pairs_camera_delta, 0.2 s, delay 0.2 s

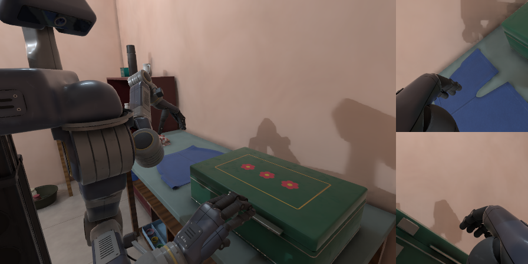R 72 191 439, 74 26 61, 34 -94 -1, 74, tips 15 2 125, 21 90 125, 4 93 125, -12 91 122, -27 93 108. L -111 -10 892, 3 96 28, -81 19 -56, 96, tips 15 12 123, 21 -106 124, 4 -106 125, -13 -107 122, -28 -104 102. Base. Camera 450, -3 -96 -28

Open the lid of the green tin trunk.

R: position x=+13 y=+6 z=+9 rotation rx=+3.2 ry=+1.3 rz=-5.0 grip=-16 thumb thumb_x=+0 thumb_y=+9 thumb_z=+0 index index_x=+0 index_y=-8 index_z=+0 middle middle_x=+0 middle_y=-8 middle_z=+0 ring ring_x=+0 ring_y=-8 ring_z=+0 little little_x=+0 little_y=-9 little_z=+1 | base forward=+0 left=+0 turn_left=+0.0
